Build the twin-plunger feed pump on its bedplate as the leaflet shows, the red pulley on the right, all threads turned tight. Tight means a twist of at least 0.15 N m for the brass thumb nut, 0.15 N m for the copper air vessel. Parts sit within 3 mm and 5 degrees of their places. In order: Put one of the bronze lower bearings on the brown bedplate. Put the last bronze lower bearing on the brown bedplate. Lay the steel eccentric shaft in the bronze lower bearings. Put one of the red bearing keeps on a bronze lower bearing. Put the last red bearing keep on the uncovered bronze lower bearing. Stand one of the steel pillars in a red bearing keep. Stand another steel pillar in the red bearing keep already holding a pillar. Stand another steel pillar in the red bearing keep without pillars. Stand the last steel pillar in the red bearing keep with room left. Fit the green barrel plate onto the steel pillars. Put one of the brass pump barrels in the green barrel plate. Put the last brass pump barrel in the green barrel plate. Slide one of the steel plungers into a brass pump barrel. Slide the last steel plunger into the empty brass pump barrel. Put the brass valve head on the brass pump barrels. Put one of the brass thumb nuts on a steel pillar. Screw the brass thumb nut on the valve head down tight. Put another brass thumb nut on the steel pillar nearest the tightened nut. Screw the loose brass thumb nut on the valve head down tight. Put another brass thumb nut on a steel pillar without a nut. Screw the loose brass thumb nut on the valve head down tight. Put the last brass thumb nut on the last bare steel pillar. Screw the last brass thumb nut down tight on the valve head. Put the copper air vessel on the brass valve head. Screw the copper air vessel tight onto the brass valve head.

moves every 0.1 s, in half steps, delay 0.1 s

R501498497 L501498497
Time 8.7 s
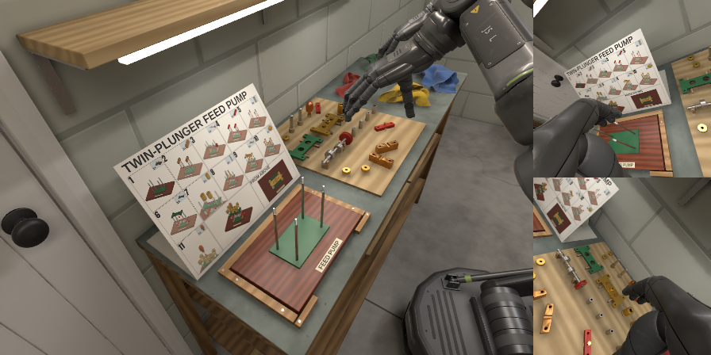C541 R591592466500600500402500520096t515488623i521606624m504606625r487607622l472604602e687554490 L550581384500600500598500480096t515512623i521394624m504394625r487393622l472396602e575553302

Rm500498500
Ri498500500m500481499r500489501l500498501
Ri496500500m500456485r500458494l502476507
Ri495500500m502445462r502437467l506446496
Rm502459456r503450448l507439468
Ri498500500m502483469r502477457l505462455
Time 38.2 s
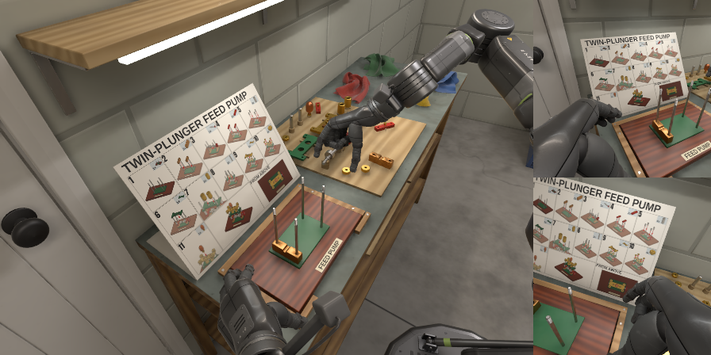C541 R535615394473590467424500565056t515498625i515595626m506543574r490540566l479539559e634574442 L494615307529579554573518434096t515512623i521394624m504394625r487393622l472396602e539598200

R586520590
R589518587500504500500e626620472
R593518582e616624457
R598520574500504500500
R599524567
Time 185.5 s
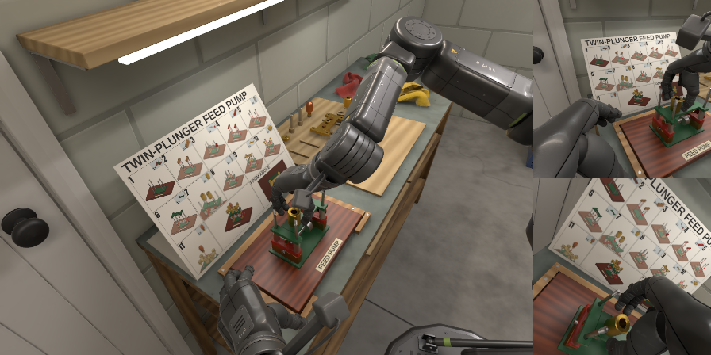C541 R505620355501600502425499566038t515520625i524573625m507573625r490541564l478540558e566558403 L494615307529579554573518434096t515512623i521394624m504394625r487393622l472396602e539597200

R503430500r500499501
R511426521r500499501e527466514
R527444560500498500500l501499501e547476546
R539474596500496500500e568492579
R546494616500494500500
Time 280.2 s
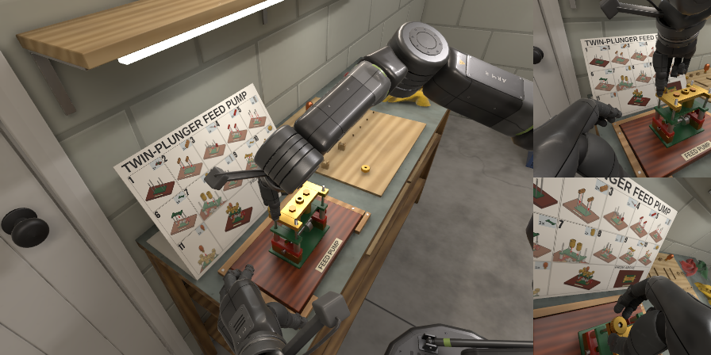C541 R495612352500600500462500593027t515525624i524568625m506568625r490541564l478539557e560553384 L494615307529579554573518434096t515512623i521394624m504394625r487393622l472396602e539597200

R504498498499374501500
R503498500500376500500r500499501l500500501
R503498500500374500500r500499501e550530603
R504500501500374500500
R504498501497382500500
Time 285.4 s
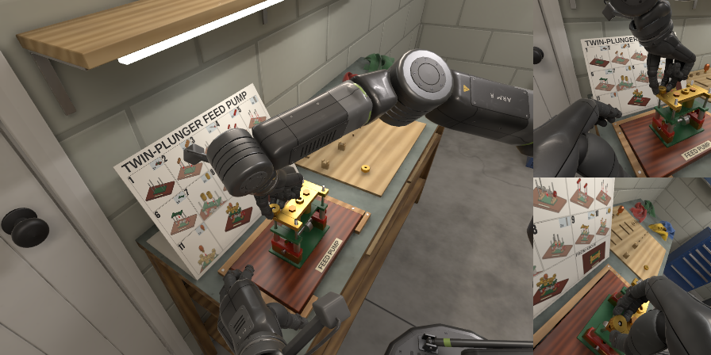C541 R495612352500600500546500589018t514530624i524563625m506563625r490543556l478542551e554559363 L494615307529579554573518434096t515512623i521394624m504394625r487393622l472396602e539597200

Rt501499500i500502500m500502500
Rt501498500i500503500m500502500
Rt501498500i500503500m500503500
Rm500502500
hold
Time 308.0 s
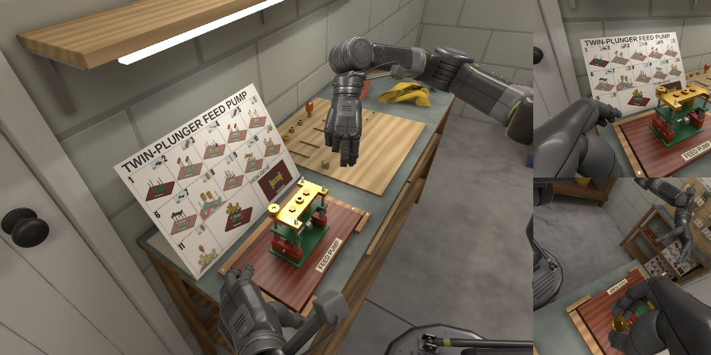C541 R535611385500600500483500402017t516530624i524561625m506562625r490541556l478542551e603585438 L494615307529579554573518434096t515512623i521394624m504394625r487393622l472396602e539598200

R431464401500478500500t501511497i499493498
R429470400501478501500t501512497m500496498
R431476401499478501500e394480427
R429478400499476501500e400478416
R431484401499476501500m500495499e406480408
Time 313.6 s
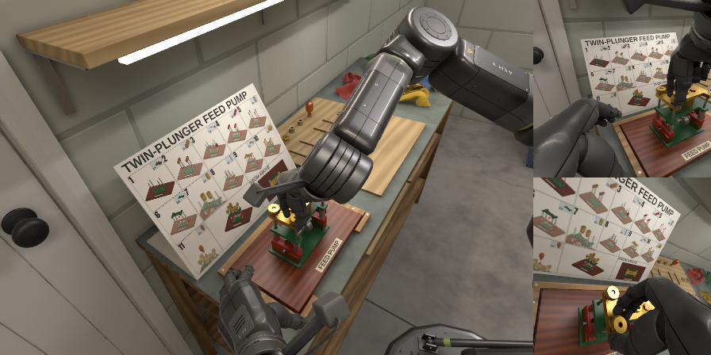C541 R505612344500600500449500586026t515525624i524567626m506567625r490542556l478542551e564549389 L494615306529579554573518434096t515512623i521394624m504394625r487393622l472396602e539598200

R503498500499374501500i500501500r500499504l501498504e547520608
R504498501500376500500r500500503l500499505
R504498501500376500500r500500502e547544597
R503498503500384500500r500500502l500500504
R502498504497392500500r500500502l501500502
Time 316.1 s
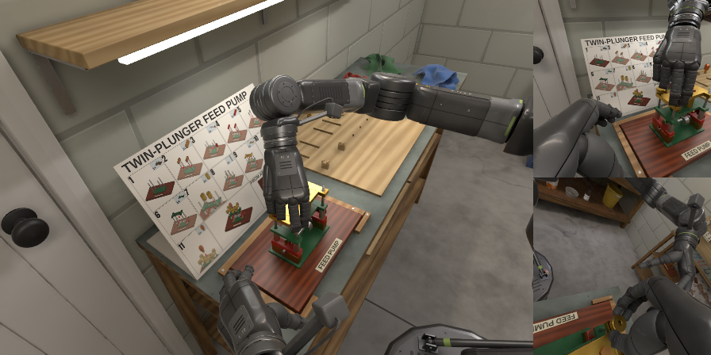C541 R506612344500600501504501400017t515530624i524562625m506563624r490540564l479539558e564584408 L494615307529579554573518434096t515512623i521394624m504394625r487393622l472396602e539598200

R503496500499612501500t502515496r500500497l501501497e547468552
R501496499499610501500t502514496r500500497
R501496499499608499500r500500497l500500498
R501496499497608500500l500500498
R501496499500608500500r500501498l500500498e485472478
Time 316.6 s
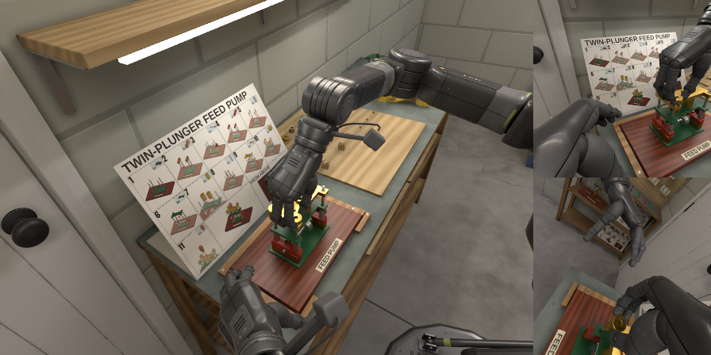C541 R506612344500600501423501436016t515531624i524562625m507563624r491540559l479540554e574576419 L494615307529579554573518434096t515512623i521394624m504394625r487393622l472396602e539598200

R500496500500610500500
R499498499500618500500
R500498500500624500500r499501499l500501499e450456421
R500496500500628500500e446450402
R499498501501628499500e450452395
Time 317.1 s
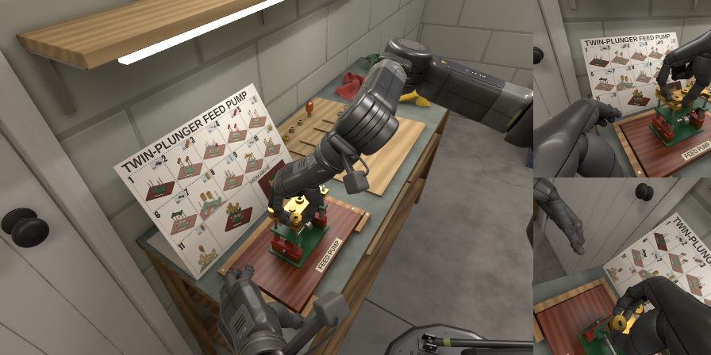C541 R506612344500600499405500533016t514531624i524562625m507563624r490541557l479540552e565566405 L494615307529579554573518434096t515512623i521394624m504394625r487393622l472396602e539598200

R500498503501630499500r500501499l500501499e461438383 Le499500501
R500498503501628499500e475426376
R502498504501630499500e488424372
R502496504501628499500
R502496504501630499500t505514496i499495499m499495499r500501500e473512402
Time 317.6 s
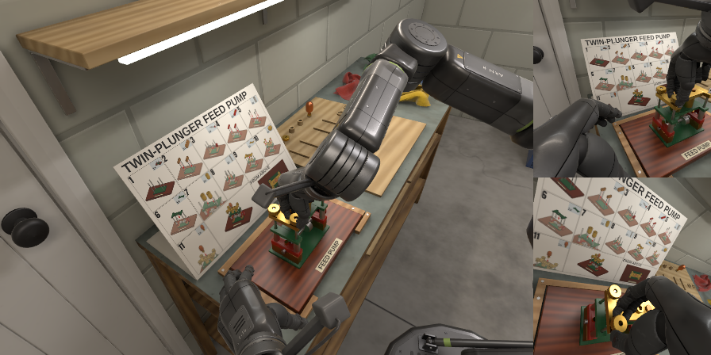C541 R505612344499600500482500598016t513531624i524561625m506563624r490542556l478541551e559552378 L494615306529579554573518434096t515512623i521394624m504394625r487393622l472396602e539598200

R503498503500618497500e478518415
R503498503500576497500
R503496503499534499500t504513496
Rt504512496m500496498
Rt504511497i499495499
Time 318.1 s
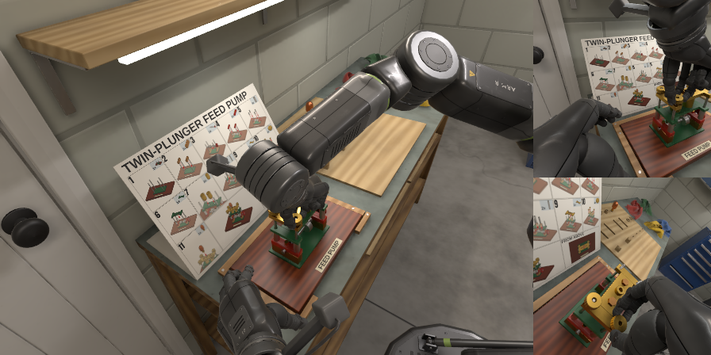C541 R505612344500600501545500589016t514531624i524562625m506563625r490543556l478541551e556554367 L494615306529579554573518434096t515512623i521394624m504394625r487393622l472396602e539598200

Rt504510498i499496499m501497499
Rt502505499i500498499m500499500
R504498501t500501500i500501500m500500501
Rt500499500m499501500
Rt500499500i500502500m500502500
Rt501499500i500503500m500503500
Rt501498500i500503500m500503500
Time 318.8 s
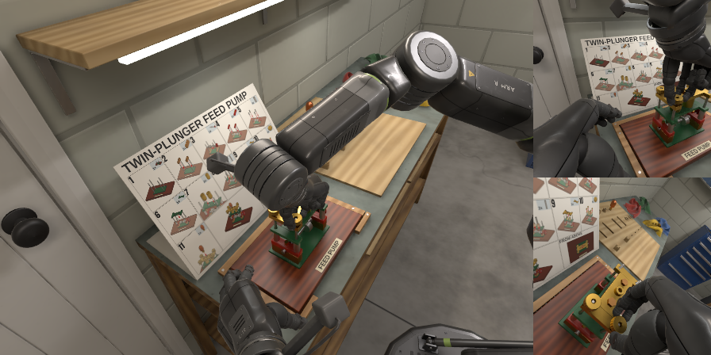C541 R505612345500600500546500589021t514528624i524563625m505565625r490543556l478541551e556554367 L494615307529579554573518434096t515512623i521394624m504394625r487393622l472396602e539598200

Rt501498499m500501500
Ri500501500
Rt500499500i500502500m500501500r500498504l501498502
Ri500502500r500499504l500498505
R504498501500470500500i500502500m501502500r500497504l500499504e502498515
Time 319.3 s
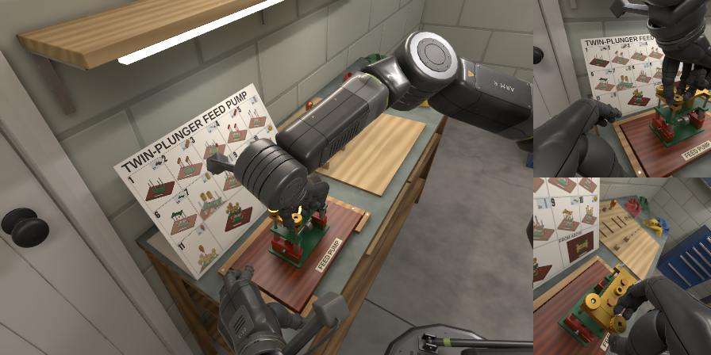C541 R505612345500600500546500589025t515526624i524566625m505566625r490542557l478541551e556554367 L494615307529579554573518434096t515512623i521394624m504394625r487393622l472396602e539598200

R503498503500426500500r500499505l500499503e503504549
R501496501500390503500r500499505l500500502e518482569
R501496501499376501500
R503496500500374500500t501500500l501500502
R503498500500374500500r500500501
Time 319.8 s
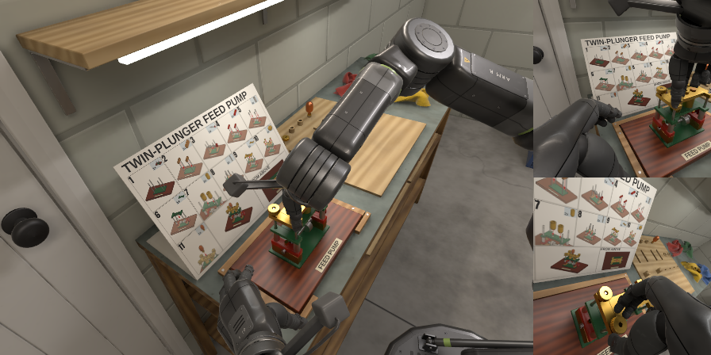C541 R505612345500600500476500597027t514525624i524568625m506568625r490540565l478539557e561550383 L494615307529579554573518434096t515512623i521394624m504394625r487393622l472396602e539598200

R503498500500374500500l500500502e545494601
R504498501500374500500l500500502
R504498501500374500500
R504498501499376501500e548540601
R503498503499382501500
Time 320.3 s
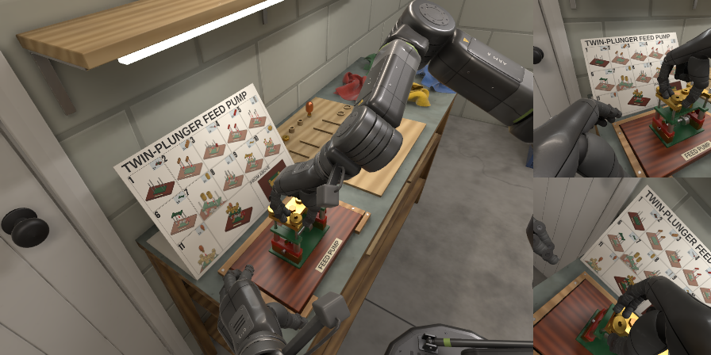C541 R506612344501600501404500527027t515525624i524568625m506568625r490540566l479539560e572554407 L494615307529579554573518434096t515512623i521394624m504394625r487393622l472396602e539598200

R503498503497390500500
R500498503499396499500e519554553
R500500503499400499500
R500498503497402500500
R501500501497400500500e475596504
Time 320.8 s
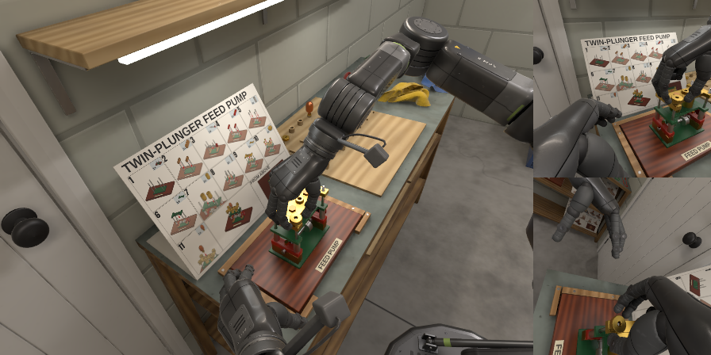C541 R506611344500600501414501449027t515525624i524568625m506568625r490540566l479539560e576563417 L494615307529579554573518434096t515512623i521394624m504394625r487393622l472396602e539598200

R501498501500396500500e455614481
R503502503500390500500
R503502503500384500500
R503498500499390499500
R504496498500428500500
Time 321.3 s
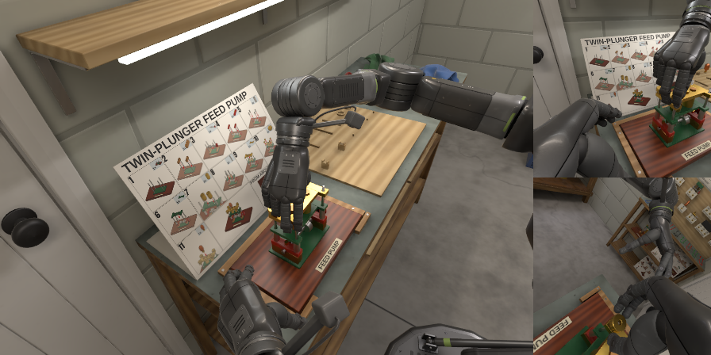C541 R506612345500600500493500400028t515525624i524568625m506568625r490540566l479539560e564584409 L494615307529579554573518434096t515512623i521394624m504394625r487393622l472396602e539598200

hold
hold
R503498503500500500500
hold
Ri500499500
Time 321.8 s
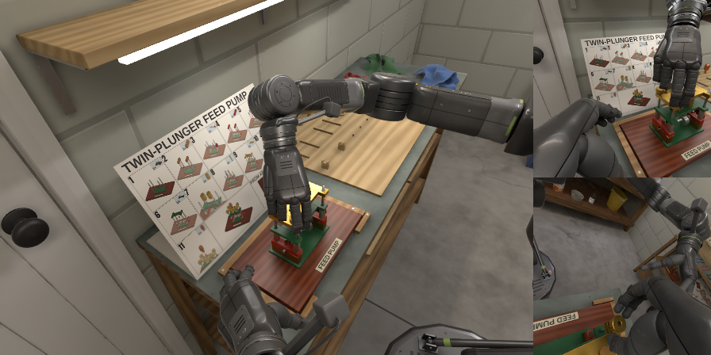C541 R506611344500600500515500401028t515525624i524568625m506568625r490540566l479539560e562584406 L494615307529579554573518434096t515512623i521394624m504394625r487393622l472396602e539598200

Rt500504500i500496500m500496500
R503500500
Rt500504500i500496500m500496500
Rt500501500i499500500m500501500
R501498501500532500500t500506498i499498499m500499499r500500499l500500499
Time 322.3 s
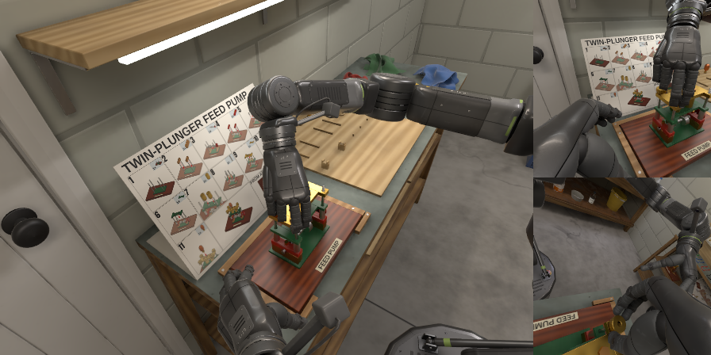C541 R506612344500600500515500401021t515528624i524564625m506565625r490540566l479539560e562584405 L494615307529579554573518434096t515512623i521394624m504394625r487393622l472396602e539598200

R501498501501578499500t501511497i499496499m500496499r500500497l501500497e538490554
R503498503500610500500t501516495i499493498m499494498
R504496501499614501500r500500497l501501497
R504496498499610501500t503515496i499491498m500494498r500500497l500500498
R501496499499608501500t503514496l500500498
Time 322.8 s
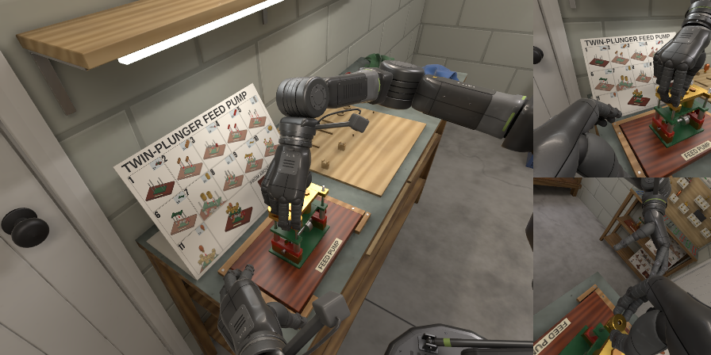C541 R506612345500600501449501414017t514531623i523563625m506563624r490540562l479540556e572579418 L494615307529579554573518434096t515512623i521394624m504394625r487393622l472396602e539598200

R500496497499606501500r500500497l500500498e513444501
R501498499500608500500l500501498e494464486
R501496499500610500500t503513496i499493497m500496498r500501497l500501498
R500498497500614500500t503512497i499494498l500501498
R500496497500622500500l500501498
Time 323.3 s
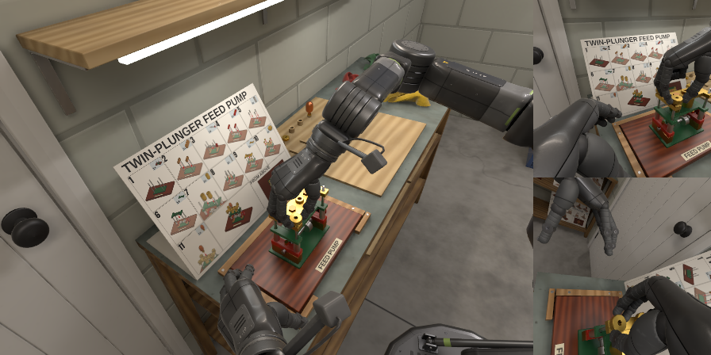C541 R506612344500600500403500476016t514531624i524562625m506562624r491540559l479540553e572572417 L494615307529579554573518434096t515512623i521394624m504394625r487393622l472396602e539598200

R501496499500628500500t504513496r499501499e445458409
R500498500500630500500t504514496i499494498l500501499e446456396
R500498500501628499500e456442389
R500498500503628497500r500501499e468430375
R500498500503628497500e479430372
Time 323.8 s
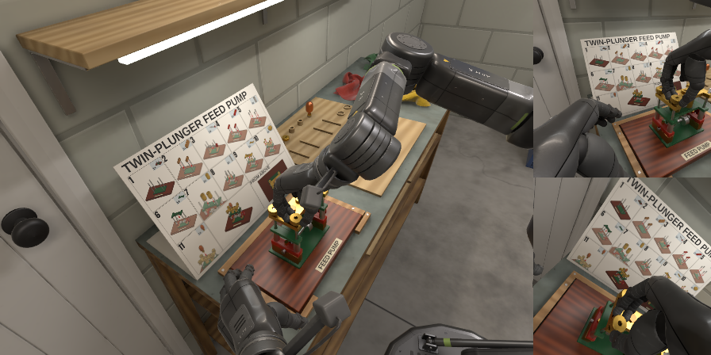C541 R506612344500600499429501570017t514530624i524562625m507562624r490541557l478542551e561562397 L494615307529579554573518434096t515512623i521394624m504394625r487393622l472396602e539598200

R501496501501628499500t505515496m499495499r500502499e480464386
R501496501500628500500i499493498
R503498503501626499500e481510409
R501498501501596499500t505514496e490500423
R501496501500550500500t505513496i499494498m500496498
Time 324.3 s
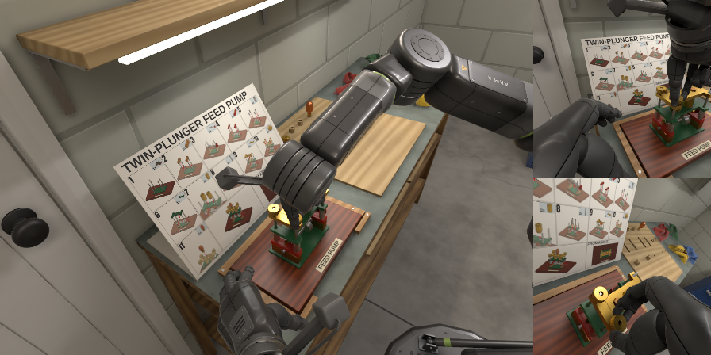C541 R505612344500600500534500594016t514531624i524562625m506562624r490543556l478542551e556554368 L494615307529579554573518434096t515512623i521394624m504394625r487393622l472396602e539598200

Rt505512497
Rt504511497
hold
Rt503508498i499496499m500498499
Rt501502500i500499500m500499500
Rt500499500i500501500m500501500
Rt500499500i500502500m500501500
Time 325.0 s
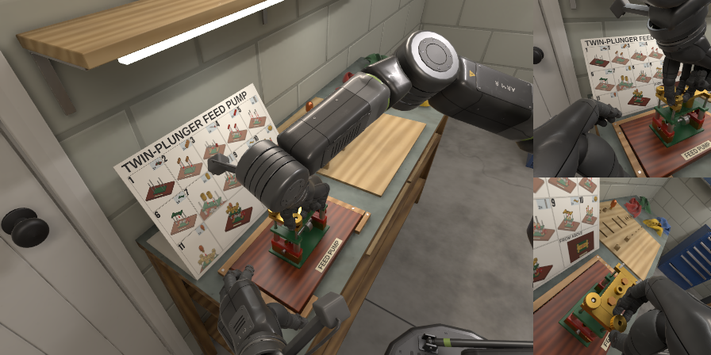C541 R505612344499600500546500589018t515529624i524563625m505563624r490543556l478542551e556554367 L494615307529579554573518434096t515512623i521394624m504394625r487393622l472396602e539598200

Rt501498500i500502500m500502500
Rt501498500i500503500m500503500
hold
Ri500502500r500499501l500499501
R504498501500486500500t500499500i500502500m500501500r500499502l500500503
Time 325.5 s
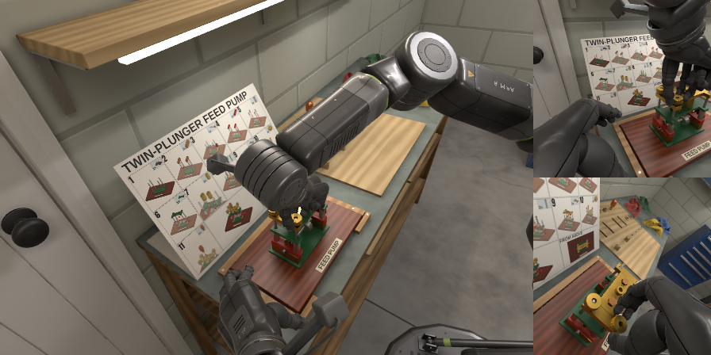C541 R505612344500600500546500589025t515527624i524566625m505567624r490543556l478542551e556554367 L494615307529579554573518434096t515512623i521394624m504394625r487393622l472396602e539598200

R504498501501444499500r500498506l500499504e501504534
R501496501500402500500t500499500m501501501r500499504l501497504
R501496501500378500500m501501501r500499507l501498505e526472573
R501496501499374501500r500499505
R506498500500376500500r500499503
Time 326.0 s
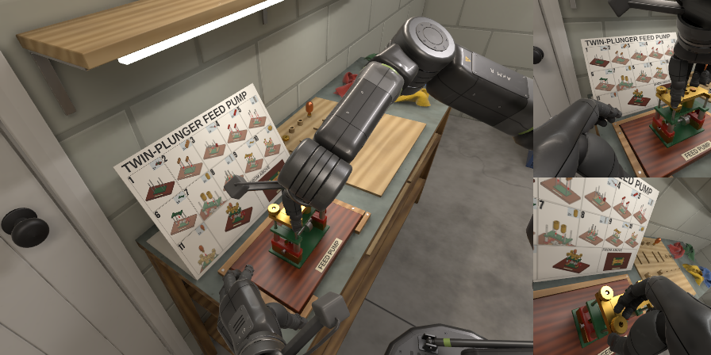C541 R505612344500600500474500596027t515526624i524568625m506568625r490541564l479539558e560550381 L494615307529579554573518434096t515512623i521394624m504394625r487393622l472396602e539598200

R503498500500376500500r500500502l500500502
R503498500500374500500r500500501
R503498500500374500500
R504498501500374500500e550534605
R503498503499378501500
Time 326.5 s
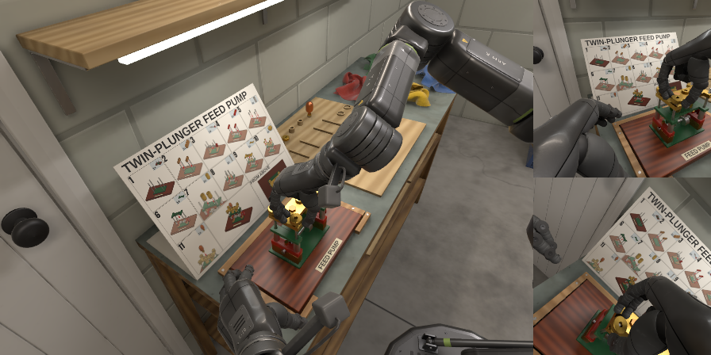C541 R505612344500600501403500525027t515526624i524568625m506568625r490540566l478539560e570553405 L494615307529579554573518434096t515512623i521394624m504394625r487393622l472396602e539598200

R503498503497386500500
R503498503499396499500
R501498501499400499500e513554539
R500498503497402500500
R500498503497402500500e482584511
